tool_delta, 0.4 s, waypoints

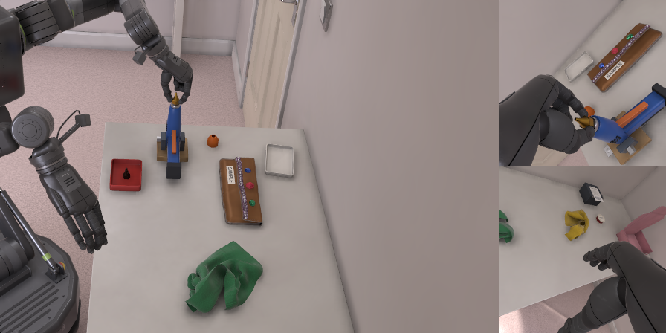R -204 1013 917, 0 100 0, 78 0 -63, 96, tips 15 -12 123, 21 106 124, 4 106 125, -13 107 122, -28 104 102. L -60 1122 1510, -1 100 0, -99 -1 11, 4, tips 15 -34 124, 15 -62 125, 7 -44 70, -10 -40 62, -21 -39 56. Base. Camera 1316, 9 66 74, 99 -13 0

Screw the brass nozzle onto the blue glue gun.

R499500500 L500500500500499597496t501487496i502514495m500500496r500499496l500500497 B500500500
